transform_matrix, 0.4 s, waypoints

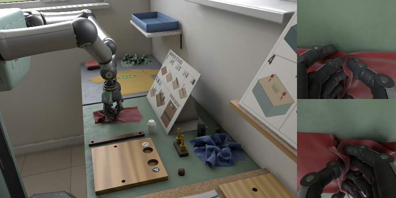R 459 108 25, -1 8 -100, -100 -8 1, 0, tips 0 -8 145, 23 7 145, 0 10 148, -23 0 146. L 460 190 24, 0 -8 -100, 100 8 0, 0, tips 0 9 145, 23 -26 146, 0 -9 148, -23 -2 147. Base. Camera 561 -1077 662, 6 90 -43, 99 -9 -6
right matrix: 0.076 -0.997 -0.015 0.459 -0.994 -0.077 0.076 0.108 -0.077 0.009 -0.997 0.025; gripper: 0.000; thumb: 0.000 -0.008 0.145; index: 0.023 0.007 0.145; middle: 0.000 0.010 0.148; ring: -0.023 0.000 0.146
left matrix: -0.080 0.997 0.002 0.460 0.994 0.080 -0.076 0.190 -0.076 -0.005 -0.997 0.024; gripper: 0.000; thumb: 0.000 0.009 0.145; index: 0.023 -0.026 0.146; middle: 0.000 -0.009 0.148; ring: -0.023 -0.002 0.147
base: 0.000 0.000 0.000

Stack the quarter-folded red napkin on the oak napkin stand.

right matrix: 0.075 -0.997 -0.013 0.460 -0.994 -0.076 0.076 0.105 -0.077 0.007 -0.997 0.096; thumb: 0.000 0.003 0.140; index: 0.023 0.005 0.144; middle: 0.000 0.001 0.144; ring: -0.023 -0.005 0.144
left matrix: -0.080 0.997 0.003 0.460 0.994 0.080 -0.078 0.191 -0.078 -0.004 -0.997 0.096; thumb: 0.000 -0.001 0.140; index: 0.023 -0.027 0.146; middle: 0.000 0.000 0.145; ring: -0.023 0.004 0.144
